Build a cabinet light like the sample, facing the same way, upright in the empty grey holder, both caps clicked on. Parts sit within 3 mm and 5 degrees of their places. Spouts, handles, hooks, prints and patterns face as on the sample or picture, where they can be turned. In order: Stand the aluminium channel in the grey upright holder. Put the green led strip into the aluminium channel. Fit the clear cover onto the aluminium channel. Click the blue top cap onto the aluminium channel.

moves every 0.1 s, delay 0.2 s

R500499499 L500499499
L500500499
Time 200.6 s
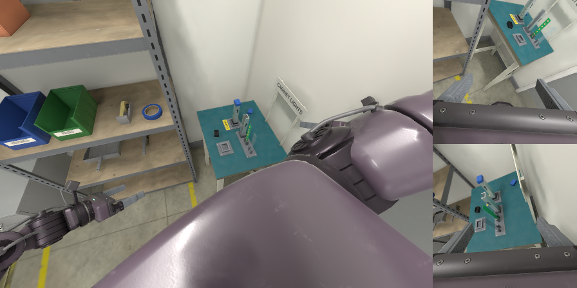C557 R592617349461563568592531523110e596503287 L424641290552558562585458468110e395591173 E461556

L502501501498499498500
R500499498 L504503504496497496500
L507505507493496494500e498504514
L510508510489495493500e496504520
L513509514487493492500e497506526
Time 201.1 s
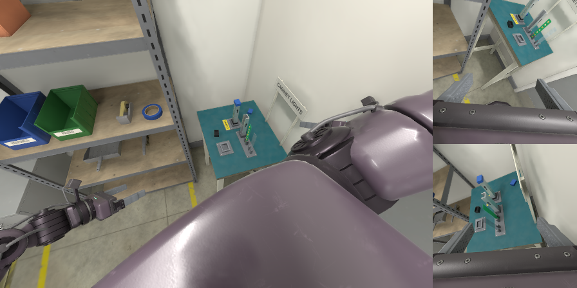C557 R591617349462563567592531523110e596503287 L425642292553559562584454471110e395592175 E461556

L517511516484492491500e497506531
L518512517481492491500e497504538
L519512517479491492500e497501543
L519512517477490495500e497497546
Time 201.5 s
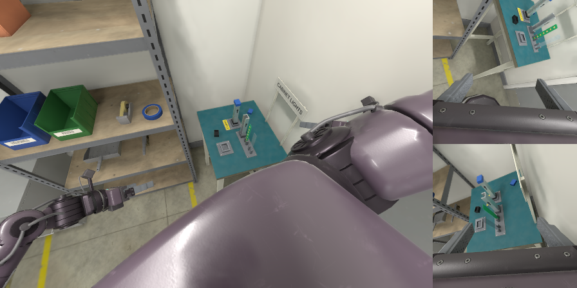C557 R591617349462563567592531523110e596503287 L431646298555563555579440490110e394594186 E461556

L517512517476489499500e498492550
L513511516476487502500e499486552
L506510514476485506500e501480553
L498508513478484511500e503475553
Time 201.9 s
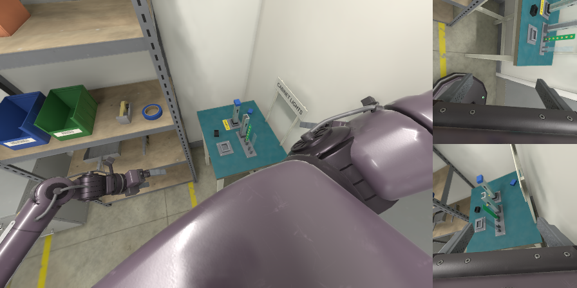C557 R592617349462563567592531523110e596503287 L438651305555573541573434520110e392593206 E461556

L489504513481482515500e505471549
L480500513484481518500e509468548
L473495513488480520500e511466543
L467490514492480521500e513466538
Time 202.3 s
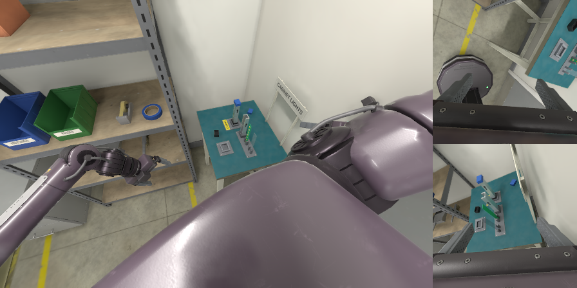C557 R591617349462563567592531523110e596503286 L438656313534592521569461561110e393582228 E461556

L464485514496480521500e514468532
L465481513499482520500e515469528
L467479512501484518500e514472522
L471479510502487515500e513479517
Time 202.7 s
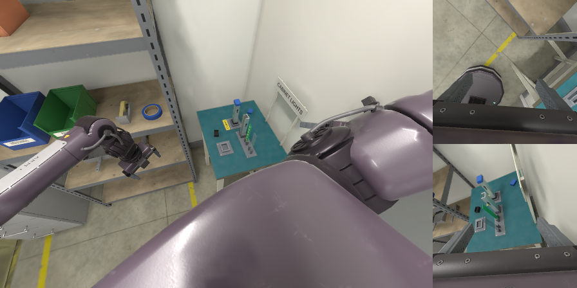C557 R591617349462563567592531523110e596503286 L424652319498599512554491584110e398568245 E461556

L478482507502490512500e512483514
L485487505502493509500e509487510
L492492502502496504500
L497497499501499501500
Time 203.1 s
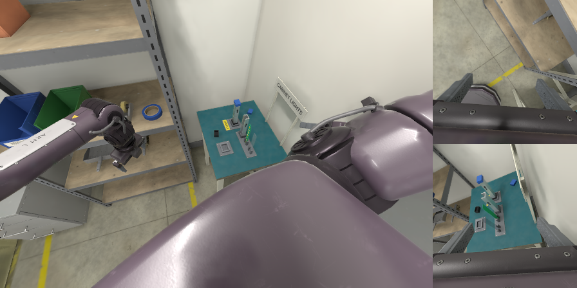C557 R591617348462563567592531523110e596503286 L411644325473596511537500593110e402557252 E461556

L499499498
hold
hold
hold
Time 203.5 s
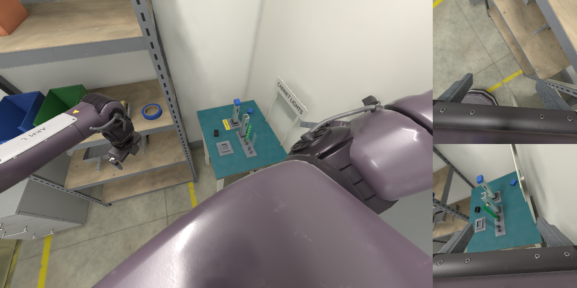C557 R591616348462563567592531523110e595503286 L409641325468594511533500594110e403555253 E461556

hold
L501499497
hold
hold
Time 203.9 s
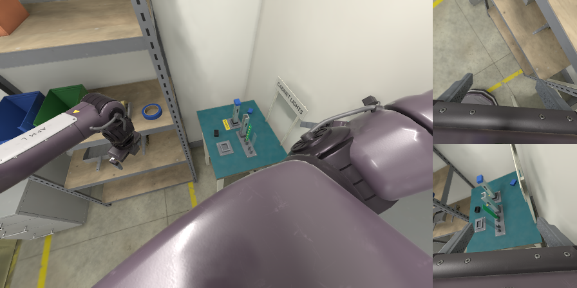C557 R591617348461563567592531523110e595503286 L409641325468594511534500594110e403555253 E461556

R492503495500499500500 L499498498500500500460
R482509490500498500500 L499497499500500500460e502494502
R471515485500497500500 L499497499500500500460
R461519481500495500500
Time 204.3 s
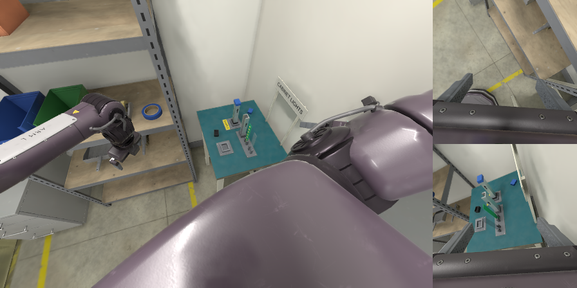C557 R590617348461563567592531524110e595503286 L409641325468594511534500594110e403555253 E461556

R456522479500495500500
R455523478500495500500 L500499498500500500460
R455522478500495500500 L500499498500500500462
R455522477500495500500
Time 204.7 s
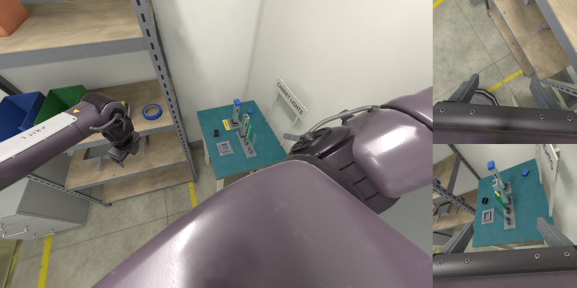C557 R574626340457563565590531530110e598508291 L409641325468594511534500594081e403554253 E461556

R455522477500495500500
R454521478500495500500e503542531
R454521477500495500500e498548537
R455522476500495500500e495554533
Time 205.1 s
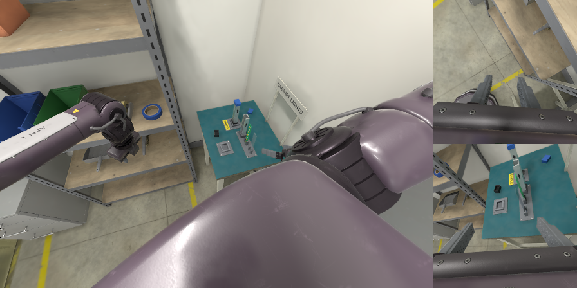C557 R554637331452563561588531536110e602521300 L409641325468594511534500594043e403554253 E461556

R455521477500495500500e493556525
R454520476500495501500
R454518475500495501500 L500499498
R453516474500495500500
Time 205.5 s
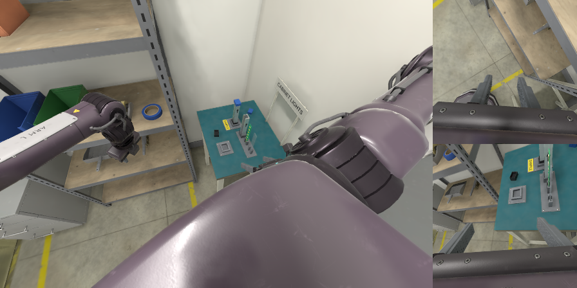C557 R534646321448563557585531543110e600545314 L409641325468594511534500594043e403554253 E461556

R452513474500495500500e481555504
R452510473500495500500e482552497
R452506472500495500500e485549489
R452502471500495500500e487546481
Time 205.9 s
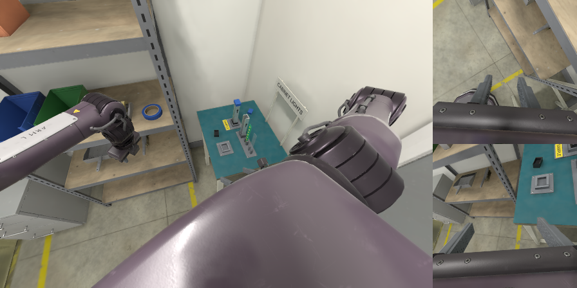C557 R513654310443563553581531549110e593571319 L409641325468594511534500594043e404554253 E461556

R453500470500495500500e487544475
R454498470500495500500e487542470
R457498473500495500500e485537470
R462498477500496500500
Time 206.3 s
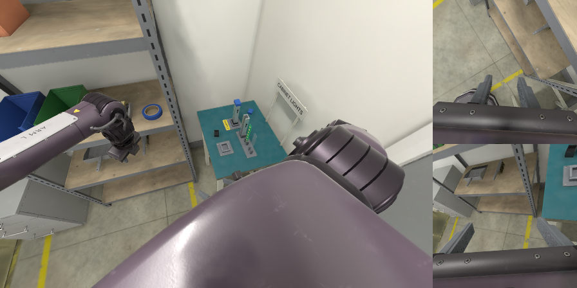C557 R492656298440563549577531555110e586593310 L410641325468594511534500594043e404554253 E461556

R472498483500497500500
R483498489500498501500
R492499494
hold
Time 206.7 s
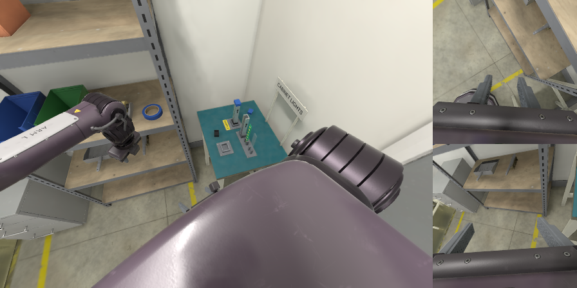C557 R477656289437563546574531559110e579607299 L410641325468594511534500594043e404554254 E461556

hold
hold
hold
hold
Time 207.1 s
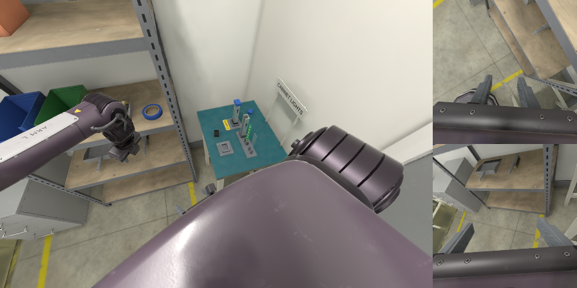C557 R474656287436563545573531560110e578609298 L410641325468594511534500594043e404554254 E461556

R500499498
R500499497 L499499498
hold
hold
R500499499
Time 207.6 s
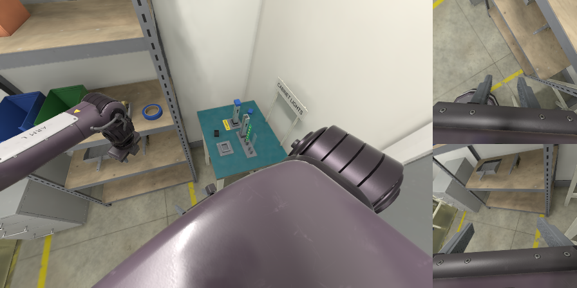C557 R474655286436563545573532560110e578609298 L409641325468594511533500594043e404554253 E461556

hold
B501500498
B502499491
B504499480
B507498470
B510497461
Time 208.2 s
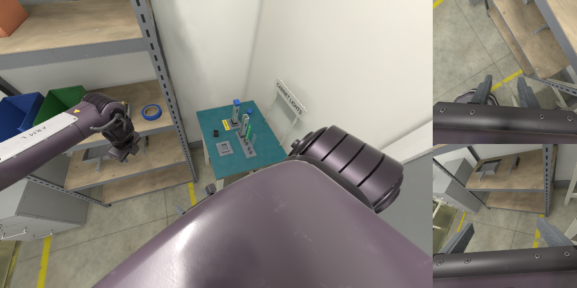C557 R474655287436563545573531560110e578609298 L409641325468594511534500594043e404554254 E461556

B511496453
B513495445
B514495438
B516494432
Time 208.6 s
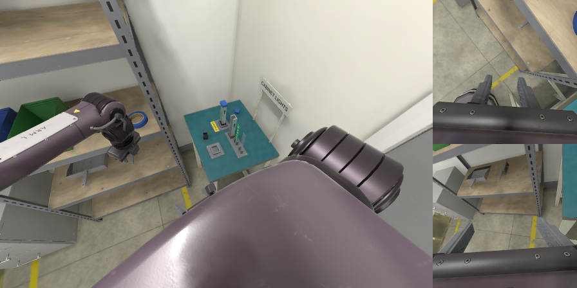C557 R474655287436563545573531560110e578609298 L409641325469594511534500594043e404554254 E461556

B516494428
B517494425
B518494424
B518493423
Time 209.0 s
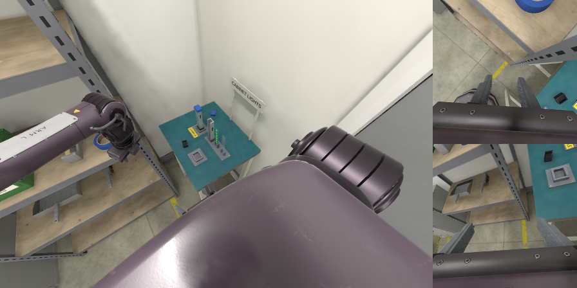C557 R474655287436563545573531560110e578609298 L409641325469594511534500594043e404554254 E461556

B517493424
B517493425
B517494429
B515495434
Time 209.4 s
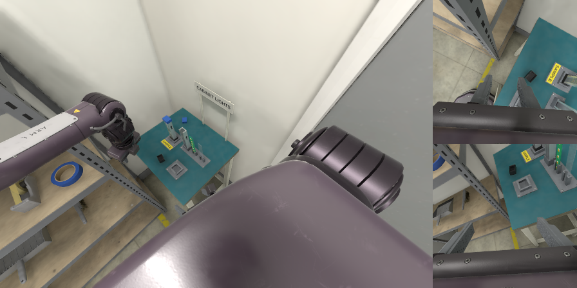C557 R474655287436563545573531560110e578609298 L410641325469594511534500594043e404554253 E461556

B514495440
L500499498501500500500 B512496447
L500499498 B510496455
B508497464
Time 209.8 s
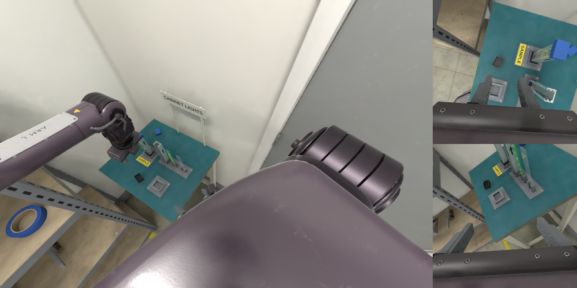C557 R474655286436563545573532560110e578609298 L410641325468594511534501594043e404554253 E461556

B507498474
B504499483
hold
hold
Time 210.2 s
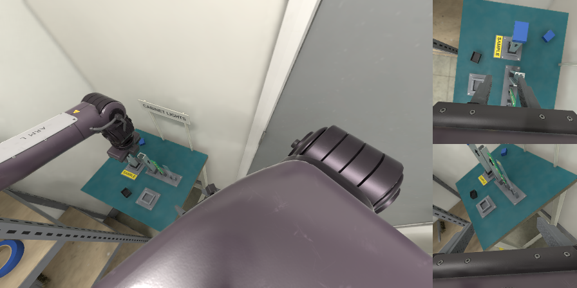C557 R474655286436563545573532560110e577609297 L409641325468594511533500594043e403554253 E461556

hold
hold
hold
hold
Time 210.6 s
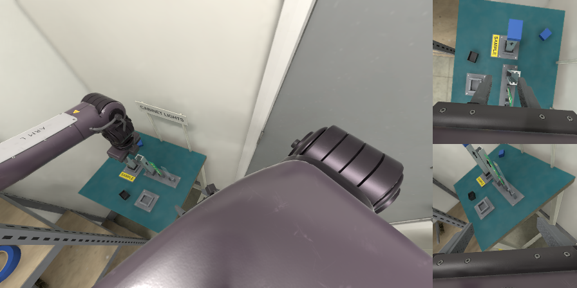C557 R474655286436563545573532560110e578609298 L409641325468594511533500594043e404554253 E461556

hold
hold
hold
L504503501500500500497e507498506
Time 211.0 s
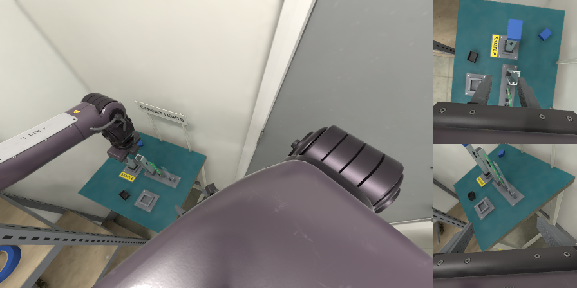C557 R474655287436563545573532560110e578609298 L409641325468594511534500594043e404554253 E461556

L508509505500501501500e512497510
L511514508501502501500e515503512
L512517509
L508515506500501500500
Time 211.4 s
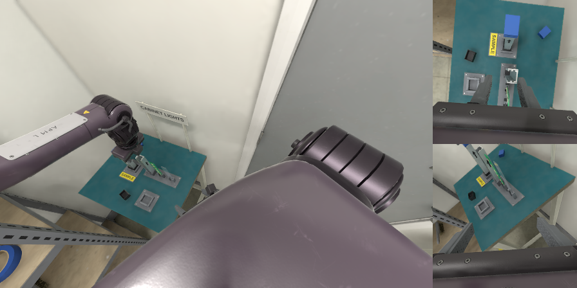C557 R474656287436563545573531560110e578609298 L412645327468594512535500594043e406553256 E461556

L503510503
L500505500
hold
hold
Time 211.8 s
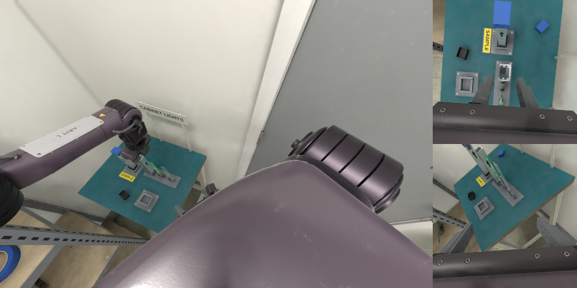C557 R474655286436563545573532560110e577609298 L414650330468594512536500593040e411556259 E461556

hold
L497507500
L494517501501500500500
L492524501
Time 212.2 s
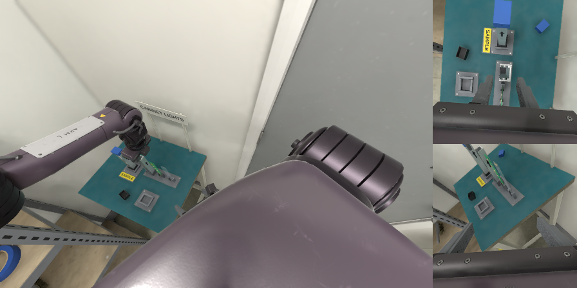C557 R474655287436563545573532560110e578609298 L414651330468594512536500593040e411557259 E461556

L491525502
L493520501
L495513500
L498506499
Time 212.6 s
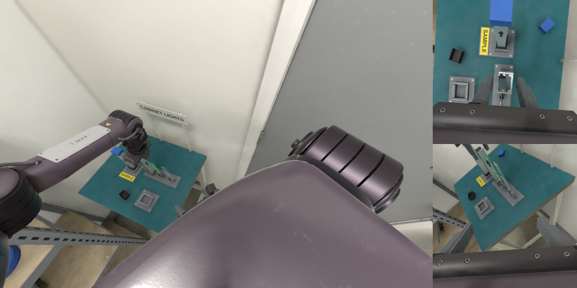C557 R474655287436563545573532560110e578609298 L411661332468594513536500593040e413562259 E461556

L499501499
hold
L500499498500500501460
hold
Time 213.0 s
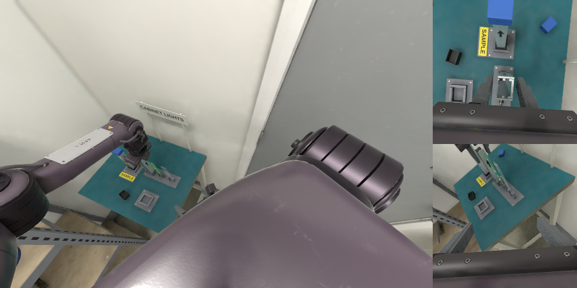C557 R474655287436563545573532560110e578609298 L410664332468594513536500593040e414565260 E461556

hold
hold
hold
hold
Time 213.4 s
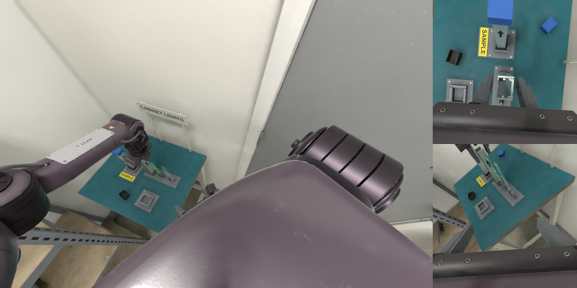C557 R474655287436563545573532560110e578609298 L410664332467594513536500593035e415565260 E461556

hold
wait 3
L500491498
L500480498
L499467498
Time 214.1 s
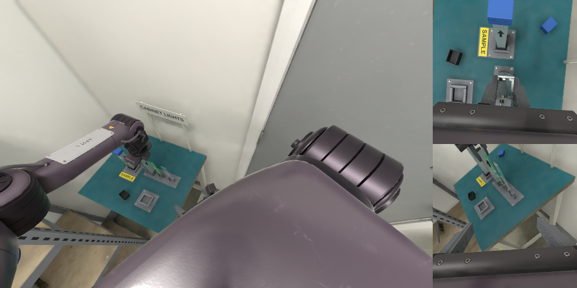C557 R474655287436563545573532560110e578609298 L410664332467594513536500593022e415565260 E461556

L500458495
L498457488500501499500
L495464479500502499500e478471486
L491482468500505500500e475473479
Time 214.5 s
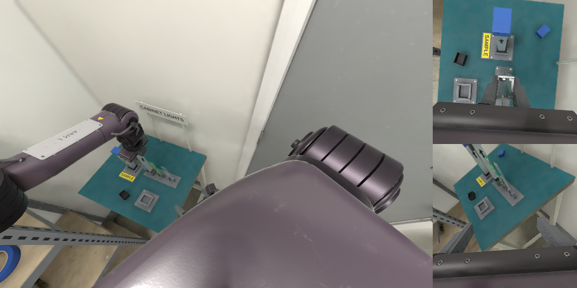C557 R474655286436563545573532560110e578609298 L410651331467593513536500593022e410557258 E461556

L488500460500508500500
L482512458500509500500
L474517461499509500500
Re499500501 L467518468499509500500e474508463
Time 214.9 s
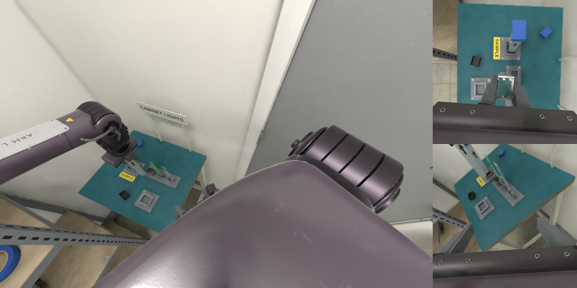C557 R474655286436563545573532560110e577609298 L406643319468593516543499590022e398547248 E461556

L462517475500509500500e478508464
L465517481500507500500e485505473
L473517486500505500500
L485516492
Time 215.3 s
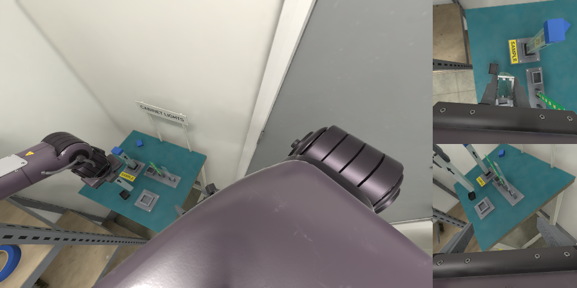C557 R474655287436563545573531560110e578609298 L393650305471594520555500583022e387549231 E461556

L495513497
L500506499
hold
hold
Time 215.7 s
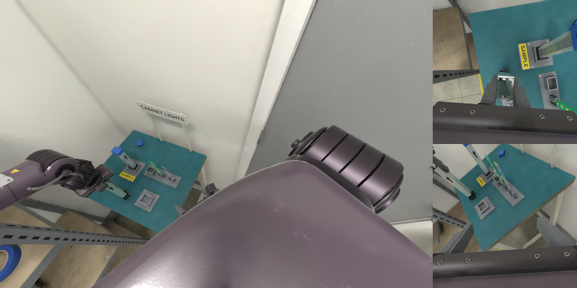C557 R474655287436563545573531560110e578609298 L385658301472594521559500581022e385552227 E461556

hold
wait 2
L501499500
L502499501
hold
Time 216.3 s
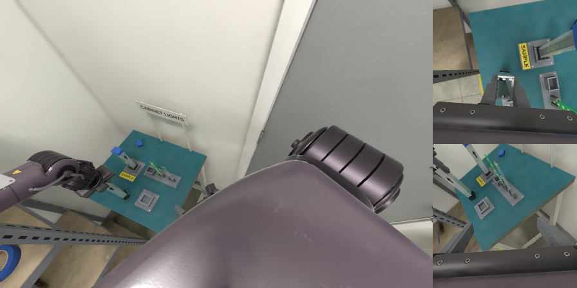C557 R474655287436563545573531560110e578609298 L385658301472594521559500581022e385552226 E461556

L501499499
hold
hold
L500500499500501500500
L500501499
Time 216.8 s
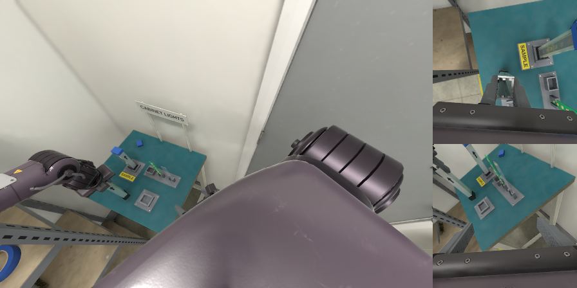C557 R474655287436563545573531560110e578609298 L385658301472594521559500581022e385553227 E461556

L500503498
L500505499
L501507499
L501508499
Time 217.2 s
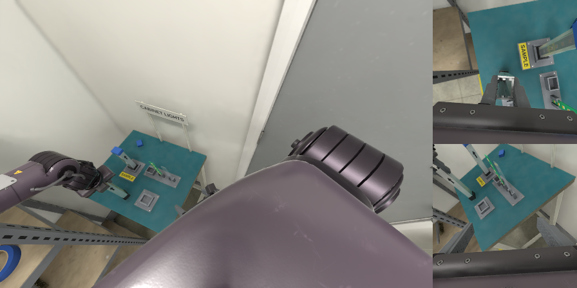C557 R474655287436563545573531560110e578609298 L385659301472594521560500580022e385553227 E461556

L501511499
L501512499
L501516498501501500500
L500520498
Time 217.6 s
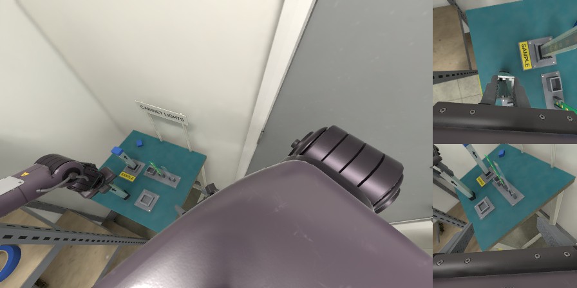C557 R474655287436563545573531560110e578609298 L384663301472594521560500580022e385555228 E461556

L500523498500500499500
L499523498
hold
L500523497
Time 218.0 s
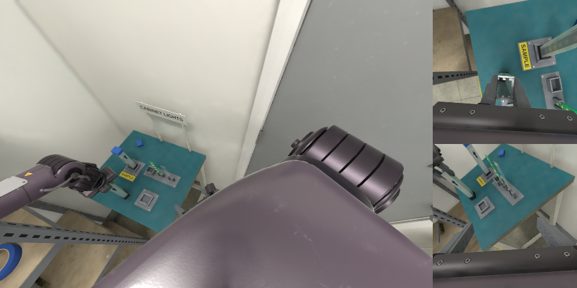C557 R473655288436562545573532560110e576609300 L383663303471593522560500580023e384556230 E461556

hold
hold
L500516497
L500508497
L500499498
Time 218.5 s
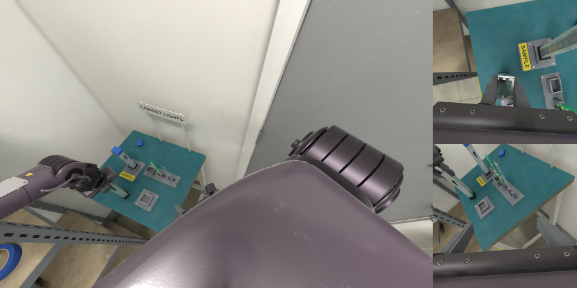C557 R473655288436562545573532560110e576609300 L383663303470593523560500580022e384556230 E461556

L501491498
L502490497
hold
L503497497
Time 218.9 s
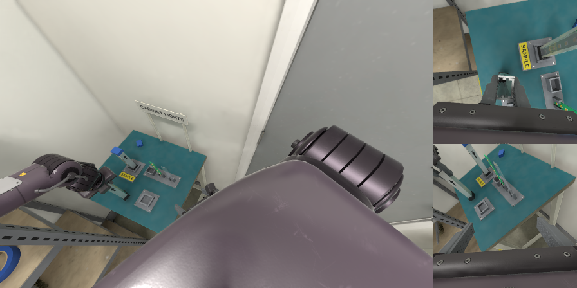C557 R474655287437563545574531560110e578609298 L385661301472594521560500580022e386555226 E461556

hold
hold
hold
hold
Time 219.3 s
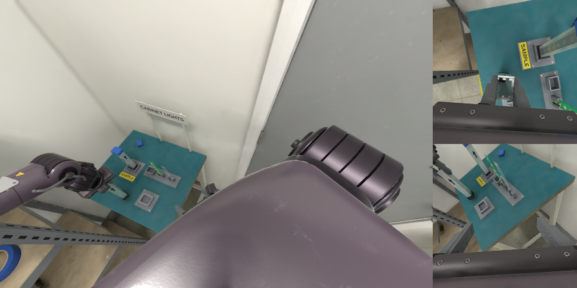C557 R474655287436563545573531560110e578609298 L384660301472593521560500580022e384554226 E461556

L501499499
L502498498
L506492497
L513486495e500492500
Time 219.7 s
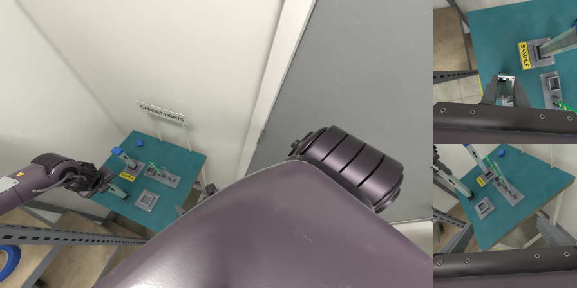C557 R474655287436563545573531560110e578609298 L385660301472594521560500580022e385554226 E461556

L524484494500496500500e503492506
L534486492500491500500e506497512
L541490491500487500500e510502521
Re500501501 L542495492499484501500e514506527
